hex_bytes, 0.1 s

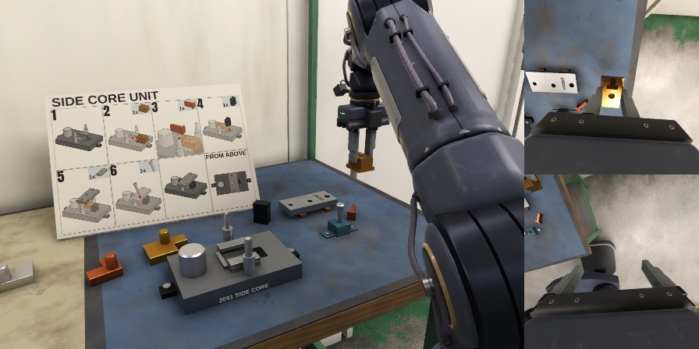R 511 53 665, 0 100 0, 97 0 24, 110. L 223 265 820, 0 100 0, 93 0 38, 32. Base. Camera 363, -1 35 94, 100 3 0

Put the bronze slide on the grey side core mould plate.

8008008008008008000007BF79275C80080377BFD6800800800
